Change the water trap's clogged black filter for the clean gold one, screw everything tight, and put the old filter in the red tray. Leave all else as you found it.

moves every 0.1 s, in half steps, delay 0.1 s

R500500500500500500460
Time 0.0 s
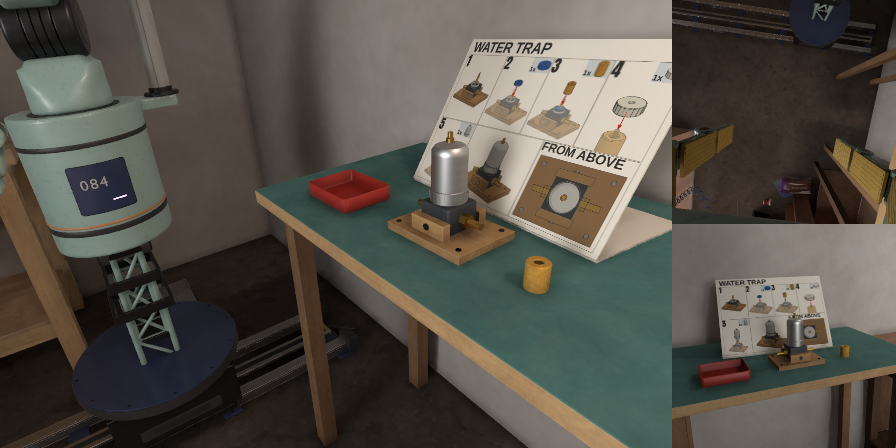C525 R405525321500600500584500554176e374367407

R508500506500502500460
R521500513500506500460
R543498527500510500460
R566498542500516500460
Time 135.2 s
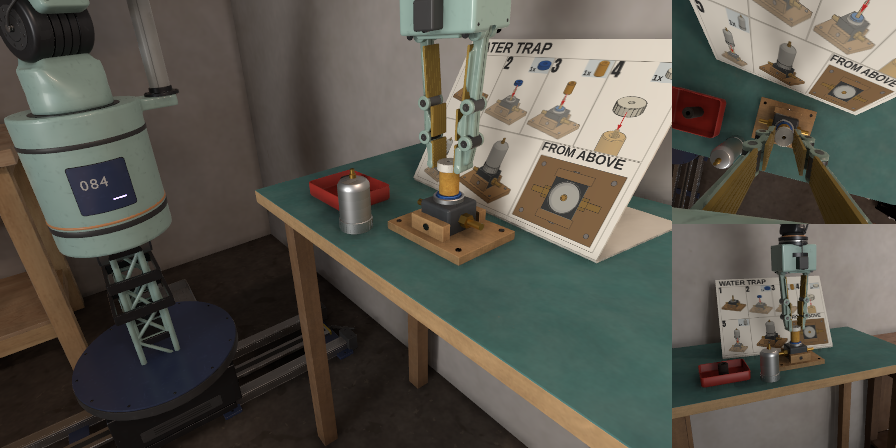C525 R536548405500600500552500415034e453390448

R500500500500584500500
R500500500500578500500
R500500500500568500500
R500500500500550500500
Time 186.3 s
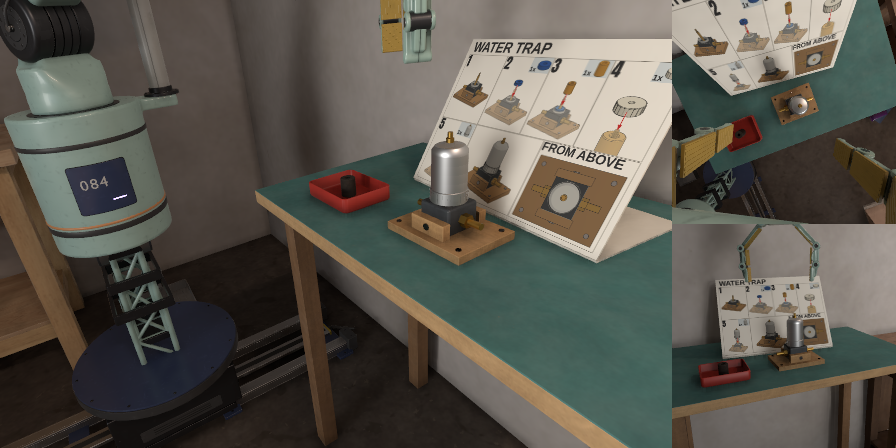C525 R520514413500600500505500400176e432365459

hold
hold
hold
hold
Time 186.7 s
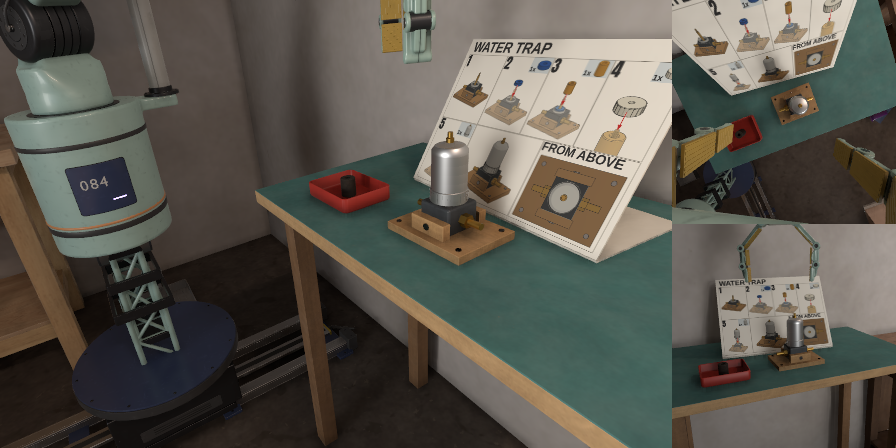C525 R520514413500600500505500400176e432365459

hold
hold
hold
hold
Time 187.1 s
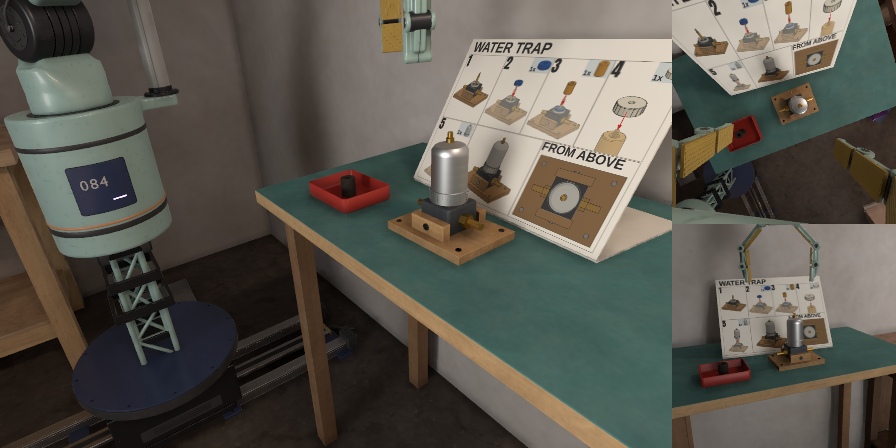C525 R520514413500600500505500400176e432365459

done
